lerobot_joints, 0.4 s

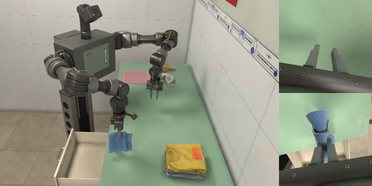R joints 104 25 -118 110 -69 1 -45, 500 -214 931, 6 -8 -100, 60 -79 10, 9. L joints 98 38 -113 126 -72 -5 -68, 418 254 912, 0 0 -100, -90 -44 0, 30. Torso joints 754. Base. Camera 1169 -976 1838, -49 69 -53, 80 60 3
{"right_j1.pos": 103.8, "right_j2.pos": 25.4, "right_j3.pos": -117.8, "right_j4.pos": 110.1, "right_j5.pos": -69.3, "right_j6.pos": 0.6, "right_j7.pos": -44.7, "right_grip.pos": 9, "left_j1.pos": 98.2, "left_j2.pos": 38.2, "left_j3.pos": -112.7, "left_j4.pos": 126.1, "left_j5.pos": -72.1, "left_j6.pos": -5.0, "left_j7.pos": -67.9, "left_grip.pos": 28, "t1.pos": 753.5, "forward.pos": 0.0, "left.pos": 0.0, "turn_left.pos": 0.0}

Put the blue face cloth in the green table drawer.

{"right_j1.pos": 105.1, "right_j2.pos": 36.2, "right_j3.pos": -121.0, "right_j4.pos": 123.7, "right_j5.pos": -72.2, "right_j6.pos": -7.8, "right_j7.pos": -41.8, "right_grip.pos": 5, "left_j1.pos": 98.1, "left_j2.pos": 38.1, "left_j3.pos": -112.7, "left_j4.pos": 126.0, "left_j5.pos": -72.1, "left_j6.pos": -5.1, "left_j7.pos": -67.9, "left_grip.pos": 28, "t1.pos": 753.6, "forward.pos": -0.1, "left.pos": 0.0, "turn_left.pos": 0.0}
